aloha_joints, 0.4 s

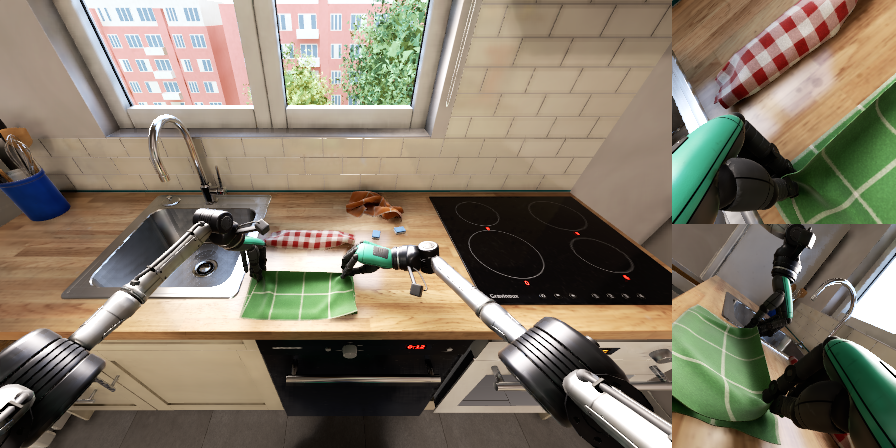R joints 42 15 -40 40 119 -63 -102, 551 -29 180, 12 60 -79, 16 77 61, 0, tips 16 47 124, 28 51 126, 4 49 127, -13 47 122, -27 49 110. L joints 40 30 -37 69 49 -72 12, 548 210 178, -33 -12 -94, -93 17 31, 0, tips 14 -41 126, 20 -51 126, 3 -50 126, -12 -47 122, -28 -49 110. Torso joints 422. Base. Head 0 39. Camera 89 0 733, 77 0 -63, 0 -100 0
[0.705, 0.518, -0.650, 1.210, 0.862, -1.251, 0.205, 0.00, 0.014, -0.041, 0.126, 0.020, -0.051, 0.126, 0.003, -0.050, 0.126, -0.012, -0.047, 0.122, -0.028, -0.049, 0.110, 0.741, 0.258, -0.695, 0.695, 2.069, -1.102, -1.780, 0.00, 0.016, 0.047, 0.124, 0.028, 0.051, 0.126, 0.004, 0.049, 0.127, -0.013, 0.047, 0.122, -0.027, 0.049, 0.110, 0.422, 0.000, 0.000, 0.000, 0.001, 0.680]

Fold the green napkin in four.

[0.711, 0.510, -0.653, 1.196, 0.853, -1.250, 0.212, 0.00, 0.018, -0.069, 0.114, 0.020, -0.034, 0.119, 0.004, -0.042, 0.122, -0.012, -0.047, 0.122, -0.027, -0.050, 0.110, 0.748, 0.251, -0.695, 0.678, 2.068, -1.103, -1.787, 0.00, 0.018, 0.070, 0.114, 0.020, 0.036, 0.120, 0.005, 0.040, 0.122, -0.013, 0.047, 0.122, -0.027, 0.049, 0.110, 0.422, 0.000, 0.000, 0.000, 0.003, 0.681]
